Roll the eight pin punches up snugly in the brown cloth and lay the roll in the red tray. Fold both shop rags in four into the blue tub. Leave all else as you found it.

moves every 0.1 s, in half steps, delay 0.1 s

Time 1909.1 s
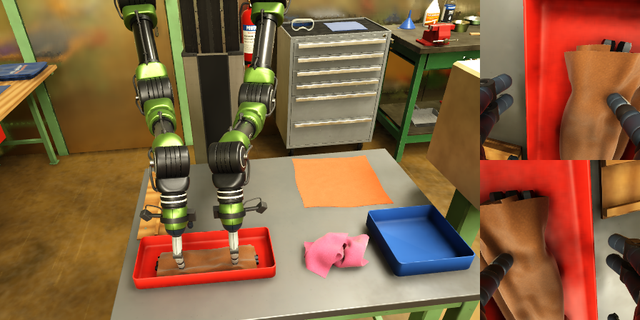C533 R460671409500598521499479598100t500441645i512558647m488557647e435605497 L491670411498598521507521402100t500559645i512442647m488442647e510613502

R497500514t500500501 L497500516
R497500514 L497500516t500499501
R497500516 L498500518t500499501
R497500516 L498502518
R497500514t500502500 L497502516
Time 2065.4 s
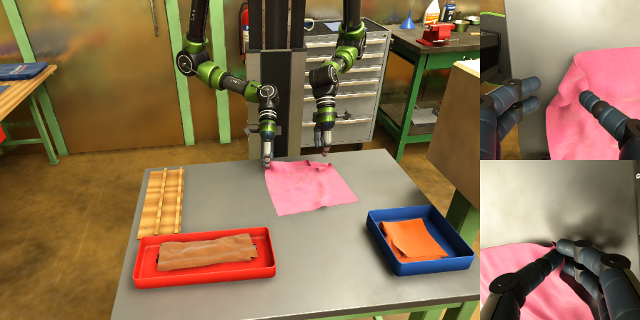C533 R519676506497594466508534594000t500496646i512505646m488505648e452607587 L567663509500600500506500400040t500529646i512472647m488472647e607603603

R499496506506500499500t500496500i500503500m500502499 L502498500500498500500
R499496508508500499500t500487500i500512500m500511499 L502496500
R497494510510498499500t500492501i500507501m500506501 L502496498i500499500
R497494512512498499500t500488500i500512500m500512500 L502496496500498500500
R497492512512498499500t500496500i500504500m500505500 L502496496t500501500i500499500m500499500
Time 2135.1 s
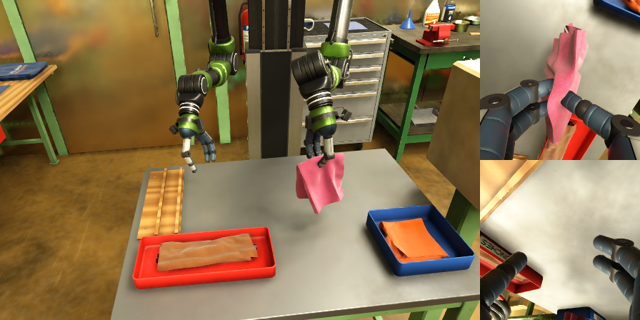C533 R467651473524593470545517588070t500456645i512543647m488543647e482610589 L549632439502600495530494405001t500509642i512489645m488491644e574605535

hold
L500498500498506500500
hold
hold
hold
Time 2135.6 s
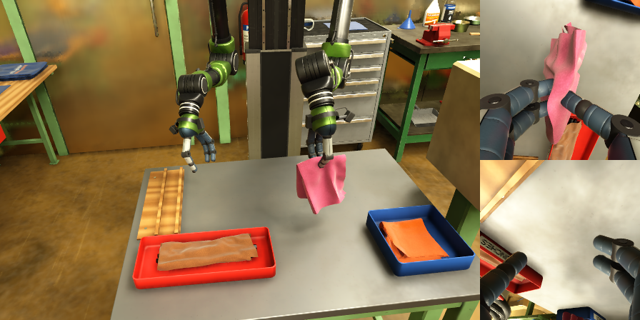C533 R467651473524593470545517588070t500456645i512543647m488543647e482610589 L549631438502600493521493402001t500509642i512489645m488491644e575606535

hold
hold
hold
hold
hold
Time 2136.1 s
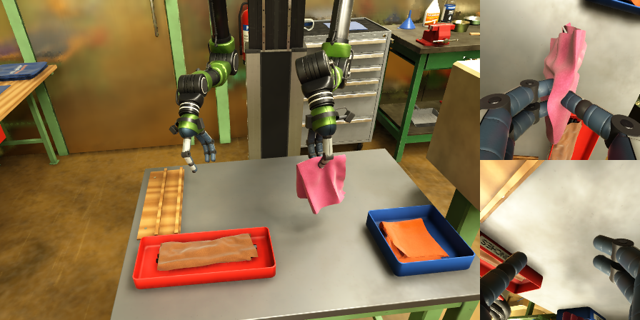C533 R467651473524593470545517588070t500456645i512543647m488543647e482610589 L549631438501600493521493402001t500509642i512489645m488491644e575606535

hold
hold
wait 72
R504500502497504494500t500499500i500501500m500501500 L502496502
R508500499497510488500t500496500i500504500m500504500 L502494504
R516500499495514484500 L502490504
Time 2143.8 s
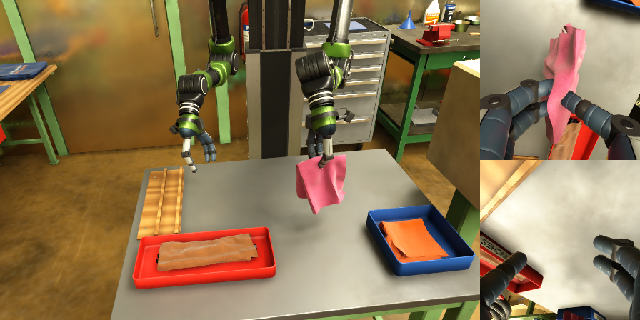C533 R468651473525592470546517587070t500456645i512543647m488543647e482610589 L549631438501600493521493402001t500509642i512489645m488491644e575606535

R522500496494514482500 L500484504
R532500495494514482500t500498500i500503500m500502500 L500480502
R538502493494516482500t500497500i500504500m500503500 L500474502
R545502490494516482500i500503500m500503500 L500470502
R551502489492516483500t500497500i500503500m500504500 L502468502
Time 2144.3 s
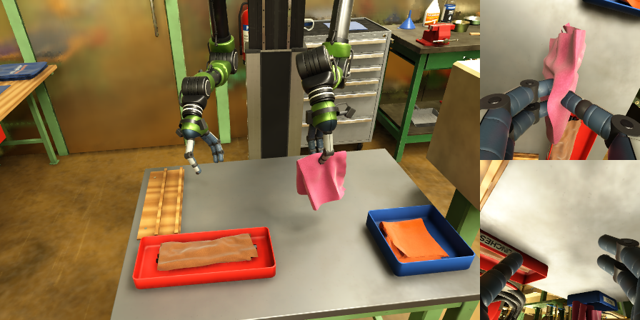C533 R473652472532588464557513581080t500451645i512549647m488548647e482610591 L549628438501600493521493402001t500509642i512489645m488491644e575605534

R557502487492514483500t500497500 L502464502
R561502487492514483500t500496500i500503500m500503500 L502462502
R565502484494516482500i500503500m500503500 L500460502
R567502484494516482500t500497500i500504500m500504500 L500458502
R569502484494516482500 L500458502
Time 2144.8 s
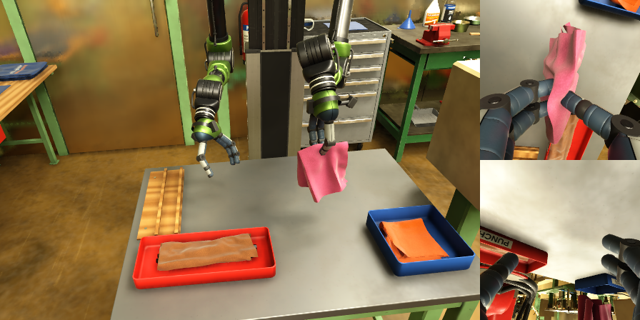C533 R484652469537582456566509574089t500446645i512552647m488552647e479610593 L549621438501600493521493402001t500509642i512489645m488491644e574604532

R569502482492516483500t500497501i500503500m500503500 L500458502
R569502482492516483500 L500458502
R567500482492514483500t500497500i500504500m500503500 L500460502
R565500482494514482500i500503500 L502462502
R563500482492514481500t500497500i500503500m500503500 L502464502
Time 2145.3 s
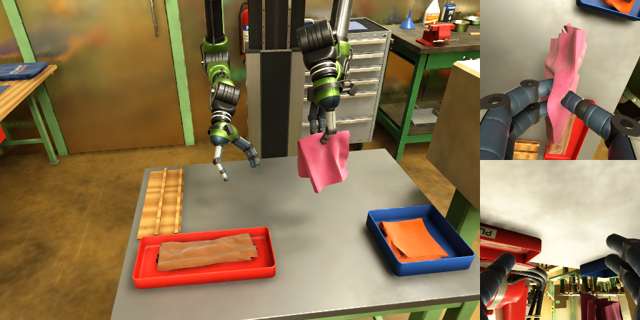C533 R498653464542575449575504566097t500442646i512557647m488557647e475610591 L549613438501600493521493402001t500509642i512489645m488491644e572603529

R561500481488512483500 L502466502
R563500480484508483500t500497500i500503500m500503500 L500468502
R564500476483506485500 L500474502
R568500474481504486500t500497500i500503500m500503500 L500478504
R572500470481504486500 L500482502
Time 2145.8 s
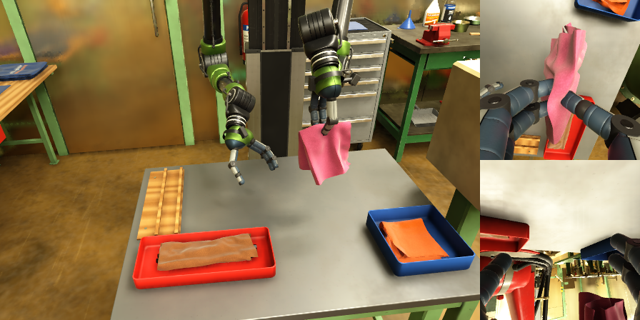C533 R510653460546565439579501561104t500439646i512560647m488560647e472611587 L549607438501600493521493402001t500509642i512489645m488491644e571601526

R575500467481504486500t500497500i500503500m500503500 L500486502
R577498465479504486500
R577498465479502486500t500498500i500503500m500503500
R577498465479502486500
R575498465481502484500t500498500i500502500m500503500
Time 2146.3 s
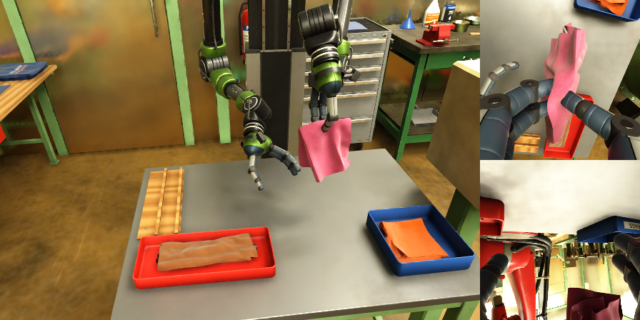C533 R525653452549552430581501558113t500434646i512564647m488564647e473612579 L549605438502600493521493402001t500509642i512489645m488491644e571601525

R571500466481504486500
R567500466481504486500t500497500i500502500m500502500
R562500471479504486500t500498500
R558498473479504486500t500497500i500503500m500502500
R550498478479504486500
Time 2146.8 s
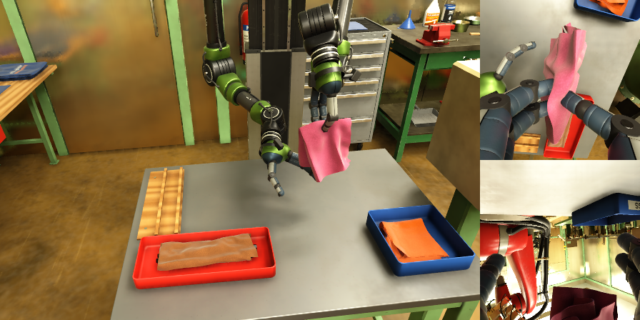C533 R539653445552536423583501556119t500431646i512567647m488567647e478612570 L549605438502600493521493402001t500509642i512489645m488491644e571601525

R542498480481504486500t500498500i500503500m500503500
R531500485481504486500
R521500490481504486500
R512500497485502489500
hold
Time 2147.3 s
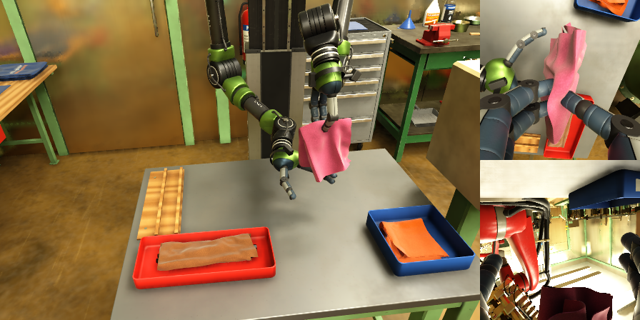C533 R546652441552520417585500553125t500428645i512571647m488571647e483612563 L549605438501600493521493402001t500509642i512489645m488491644e571601525

hold
hold
hold
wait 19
R500498502494498495500 L500496504
R500496504487496489500 L498492504
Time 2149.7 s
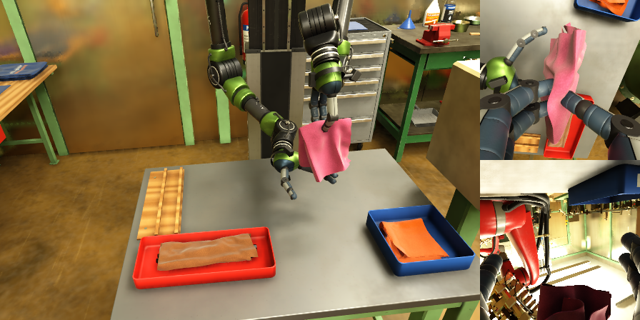C533 R546652441552517417585500553125t500428645i512571647m488571647e484612562 L549605438501600493521493402001t500509642i512489645m488491644e571601525

R501490506481494486500 L495486506
R501484510479494484500 L491480507
R503478512479494484500 L487472509
R503472514479494484500 L485466509
R503468516479494484500 L483462512
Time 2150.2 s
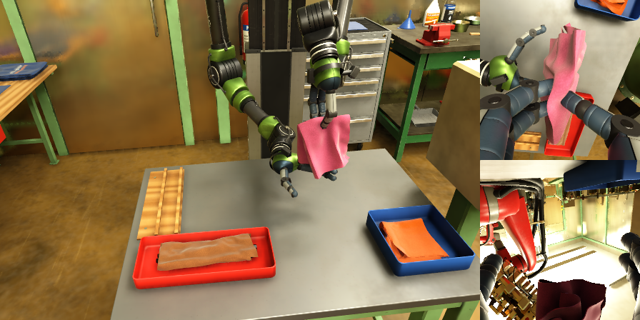C533 R547650442556503417583499556125t500428645i512571647m488571647e484612562 L548602439501600493521493402001t500509642i512489645m488491644e570600524

R504462518478494482500 L483458512
R504460518478494482500 L481458514
R504456520478494482500 L481456514
R504454520477494484500 L479456514
R504452522477494484500 L481456512
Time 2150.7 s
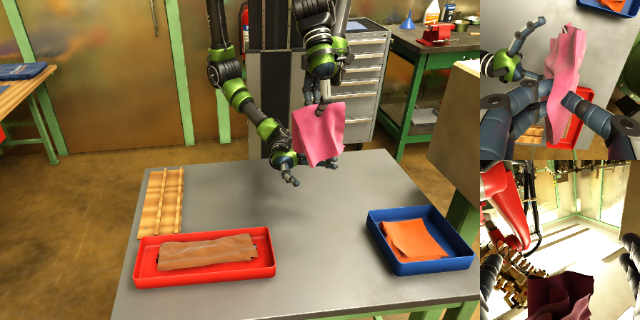C533 R547643445558485420580497559125t500428645i512571647m488571647e483612562 L544595441501600493521493402001t500509642i512489645m488491644e567598521

R504452522477494484500 L481458512
R506452522478494482500 L483460512
R506452522478494482500 L485466511
R506454520478494482500 L487470511
R504456520479494484500 L491476509
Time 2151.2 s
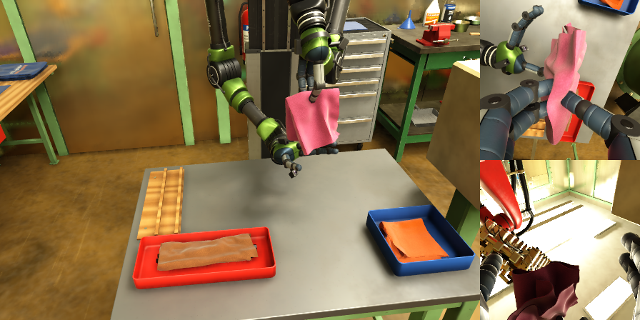C533 R548633449559466426578497563125t500428645i512571647m488571647e483612563 L541587443502600493521493402001t500509642i512489645m488491644e563594518

R504458518477494484500 L495484506
R503460516477494484500 L496490504
R505464514476494482500
R505470512478494482500
R505474512478494482500
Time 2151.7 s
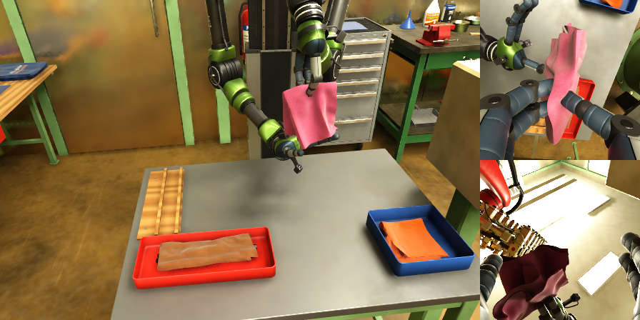C533 R549624452556449435575499566125t500428645i512571647m488571647e485612561 L539584444502600493521493402001t500509642i512489645m488491644e561593517

R503482510479494484500
R503486508479494484500
hold
R500496502491496493500
R500498502
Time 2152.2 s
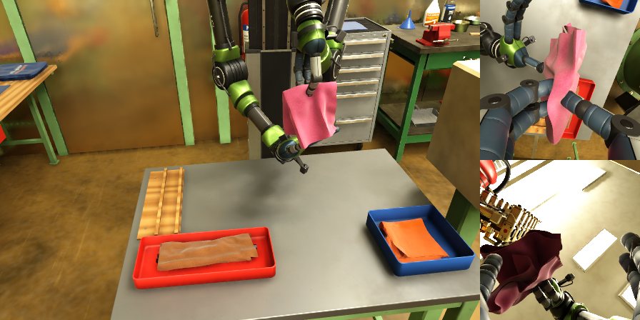C533 R549621454552435445572500569125t500428645i512571647m488571647e489610555 L539584444502600493521493402001t500509642i512489645m488491644e561593517

hold
hold
hold
hold
hold
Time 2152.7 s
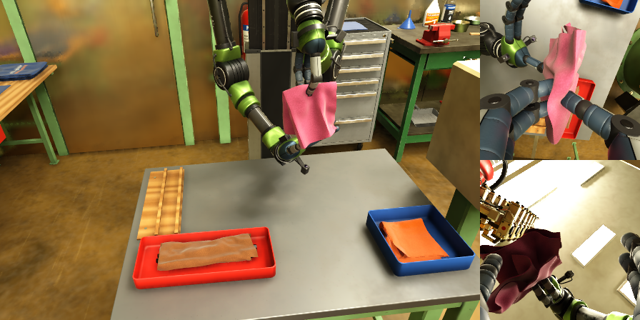C533 R549620454552433447571500570125t500428645i512571647m488571647e490610554 L539584444502600493521493402001t500509642i512489645m488491644e561593517

hold
hold
hold
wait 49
R500494500
R498490500
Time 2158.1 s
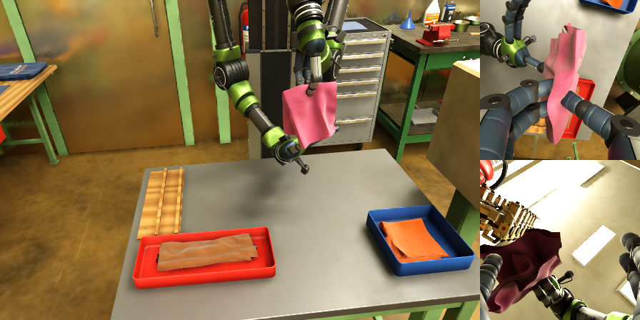C533 R549620454552433447571500570125t500428645i512571647m488571647e490610554 L539584444502600493521493402001t500509642i512489645m488491644e561593517

R498482498
R498476496
R500472496
R499472494500502500500
R500474496498504500500
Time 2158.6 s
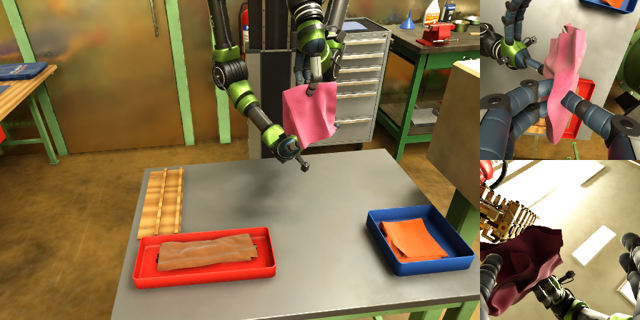C533 R549617453552433447571500570125t500428645i512571647m488571647e489611555 L539584444502600493521493402001t500509642i512489645m488491644e561593517

R502478496498508500500
R504480496498512498500
R508480495498512498500
R510482495498512498500
R510482497498512498500
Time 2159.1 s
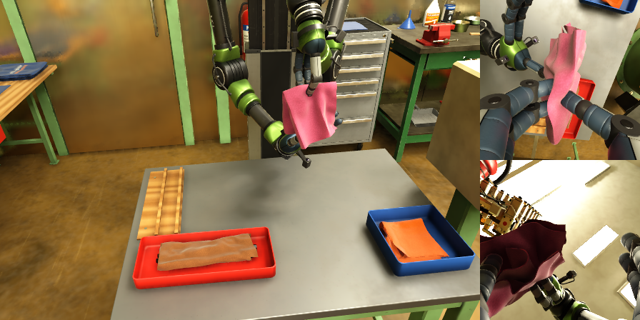C533 R549613451549432445575500566125t500428645i512571647m488571647e489611555 L539584444502600493521493402001t500509642i512489645m488491644e561593517

R512486497498512498500
R512488499498512498500
R512492499498510498500
R514494501
R516494503
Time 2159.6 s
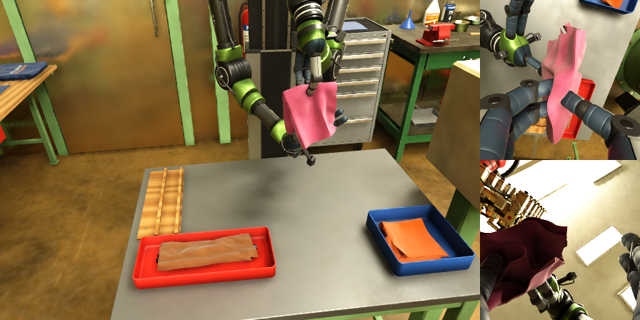C533 R551611450543431442580500560125t500428645i512571647m488571647e492610553 L539584444502600493521493402001t500509642i512489645m488491644e561593517

R518496504
R518498504
R518498504
R518496504
R516496505
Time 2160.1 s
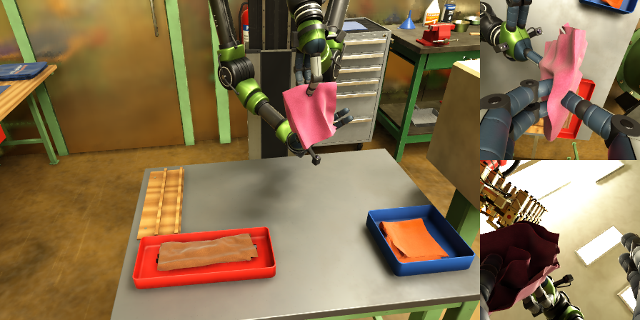C533 R555610451542431442581500559125t500428645i512571647m488571647e494609551 L539584444502600493521493402001t500509642i512489645m488491644e561593517

R514496505
R510498503
hold
hold
hold
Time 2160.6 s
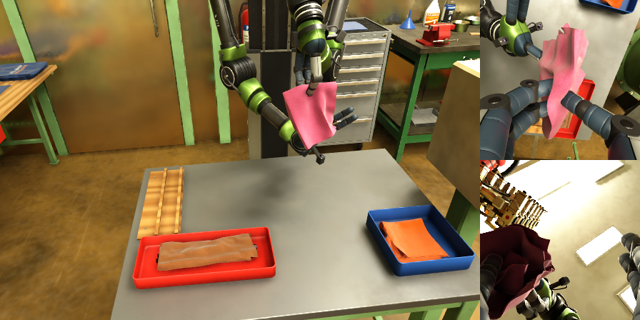C533 R557610451542431442581500559125t500428645i512571647m488571647e496608550 L539584444502600493521493402001t500509642i512489645m488491644e561593517

hold
hold
hold
hold
hold
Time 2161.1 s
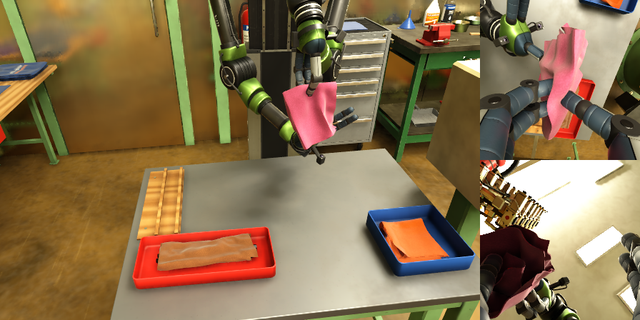C533 R557610451542431442581500559125t500428645i512571647m488571647e496608550 L539584444502600493521493402001t500509642i512489645m488491644e561593517

hold
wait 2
R494500503
R490500503
R482502502
R478502500
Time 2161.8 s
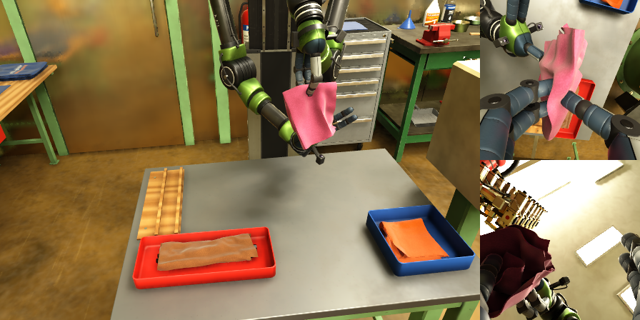C533 R557610451542431442581500559125t500428645i512571647m488571647e496609551 L539584444501600493521493402001t500509642i512489645m488491644e561593517

R476504500
R478506500
R482510504t500505502i500497501m500496501
R486514503t500502500i500497500m500497500
R490520505t500505501i500497501m500497501
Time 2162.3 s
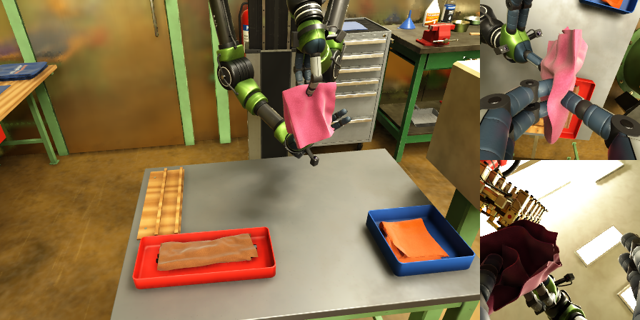C533 R553611451542431442581500559124t500430646i512571647m488570647e494609552 L539584444502600493521493402001t500509642i512489645m488491644e561593517

R493524507t500512502i500492502m500492502
R495526506t500501500i500500499m500499500
R495528506t500505501i500495501m500495501
R494522505t500495498i500502498m500502498
R494518505t500501500i500499500m500500499
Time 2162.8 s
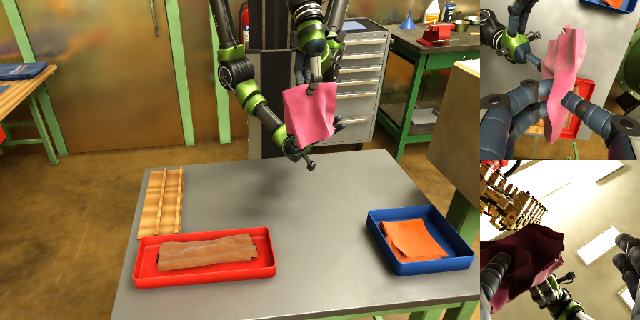C533 R551616451542431442581500559111t500437647i512565648m488564648e494609550 L539584444502600493521493402001t500509642i512489645m488491644e561593517

R492510505500502500500t500510501i500493501m500494501
R490504505498504498500t500502499i500497499m500497499 L498498504
R486502503498506498500t500500498m500498499 L494498505
R484500503498506498500t500499498i500499499m500499499 L491498507
R480498502498508498500t500499500i500500499m500500499 L485496509
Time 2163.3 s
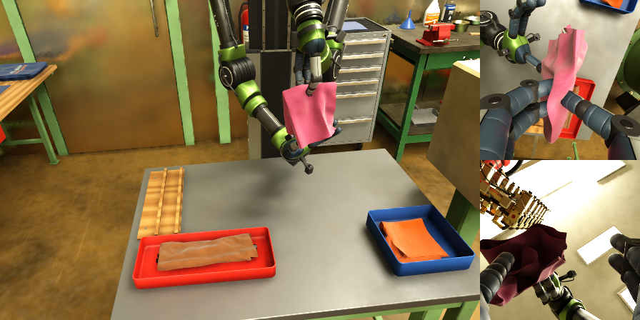C533 R549618452541430441582500558103t500440646i512560647m488560647e495608549 L539584444502600493521493402001t500509642i512489645m488491644e561593517

R478498502498508498500t500507501i500494501m500494501 L483496510
R476498502496508498500t500503500i500497500m500498500 L479496512
R474498502498508498500t500503499i500495500m500496500 L479496512
R472498502498508498500t500502499m500497499 L475496514
R470498503498508498500t500504500i500496500m500496500 L475496514
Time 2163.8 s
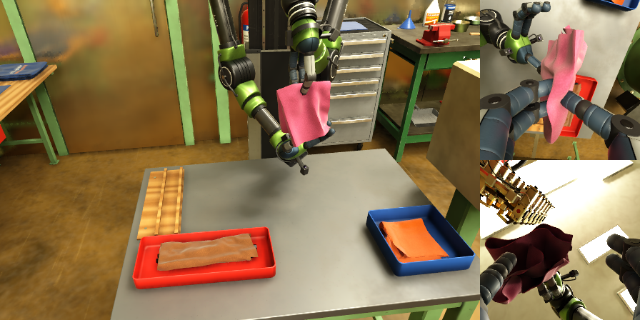C533 R545618452537429441585500553095t500444646i512556647m488556647e495608549 L535583445502600493521493402001t500509642i512489645m488491644e559593517

R470498501t500505500i500496500m500495500 L473496514
R470498501496506500500t500505500i500496500m500495500 L473496514
R470498501496508500500t500505500i500496500m500495500 L471496515
R470498501498508498500t500505500i500495500m500495500 L471496515
R470498501498508498500t500504500i500495500m500495500 L473496514
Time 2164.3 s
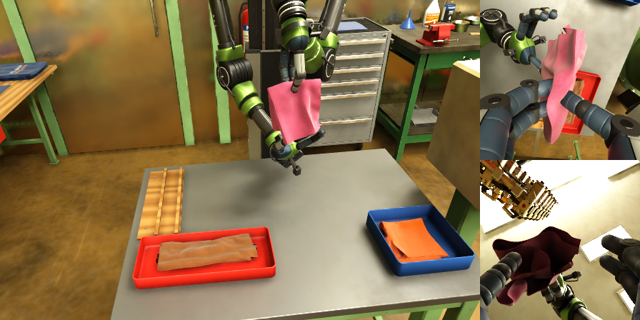C533 R539618451534428440587500549082t500451646i512550647m488549647e493609550 L530583447502600493521493402001t500509642i512489645m488491644e557592518

R470498501498508498500t500505500i500495500m500495500 L473496514
R472498502498508498500t500504500i500495500m500495500 L473496514
R474498502498508498500t500505500i500495500m500495500 L475496514
R474498502498508498500t500504500i500495500m500495500 L477496512
R476498500498508498500t500505500i500495500m500495500 L479496512
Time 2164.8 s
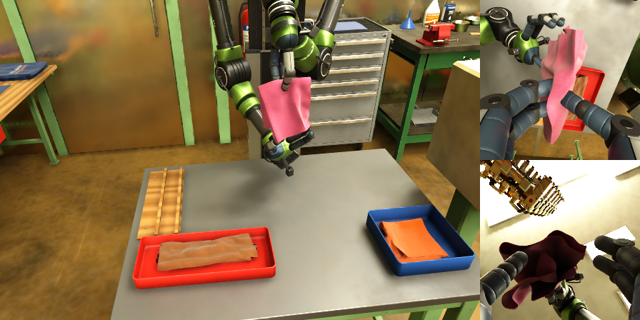C533 R533618451530426439590500544068t500457646i512543647m488542647e491609551 L525582450502600493521493402001t500509642i512489645m488491644e554591519

R478498500496508498500t500504500i500495500m500495500 L483496510
R482498502t500505500i500495500m500495500 L487496509
R484498501498506498500t500504500i500495500m500495500 L491496507
R488498501498508498500i500498500m500498500 L493496507
R490498501498508498500t500511498i500492499m500492499
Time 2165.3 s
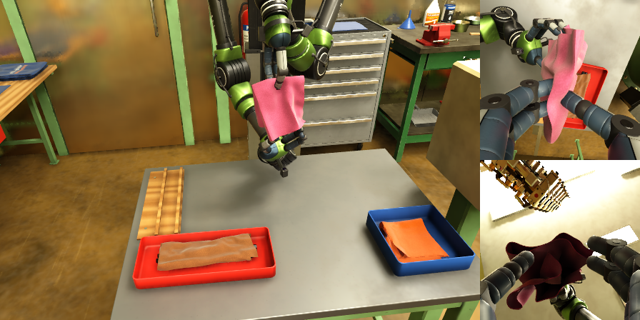C533 R529618451526425439592500540054t500464646i512536647m488535647e491609550 L521582451502600493521493402001t500509642i512489645m488491644e552591520

R492498501496508500500t500505500i500495500m500495500 L498498504
R494498501496506500500i500495500
R494496501496506498500t500504500i500496500m500496500
R494496501498506498500t500502500m500497500
R494496501498506498500t500506499i500495499m500495499
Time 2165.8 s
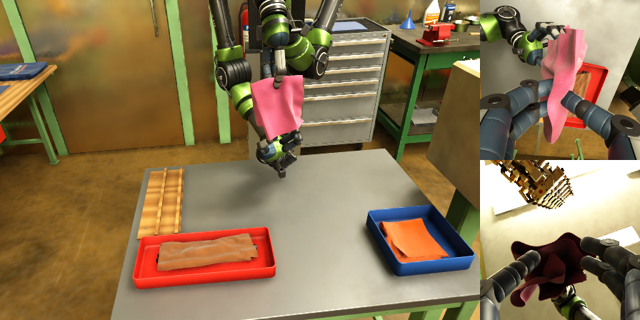C533 R527618451523424440593500535041t500471645i512529647m488529647e492609548 L520582452502600493521493402001t500509642i512489645m488491644e551591520

R494498501498506500500t500501500i500497500m500498500
R496498500496506498500t500505499i500496499m500496499
R496498500496506498500t500501501i500498501m500498501
R498498500496506498500t500504500i500497500m500497500
R498498500498508500500t500511497i500491498m500491498
